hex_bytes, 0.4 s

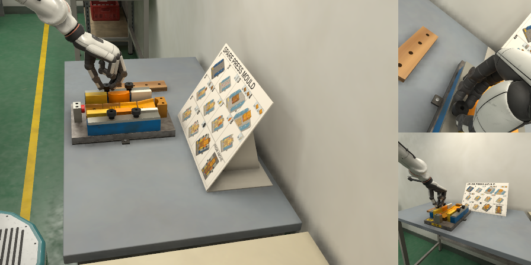R -274 647 1352, 3 100 0, 97 -3 23, 16, tips 14 50 175, 35 86 177, 8 88 177, -14 61 80, -31 59 72. Base. Camera 750, 3 52 85, 100 -6 0

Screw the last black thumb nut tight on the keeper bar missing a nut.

80480A7FF7FF7EBAEEFFF8168077F38008008008008008008008008008008008008007FE7FD
